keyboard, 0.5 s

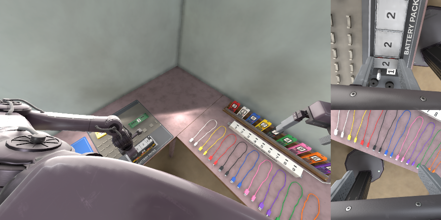R 430 353 157, 0 100 0, 94 0 -34, 110. L -194 717 207, 0 100 0, 67 0 -75, 40. Base. Head 20 54. Camera 1609, 0 81 58, 100 0 0

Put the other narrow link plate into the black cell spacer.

L> z15
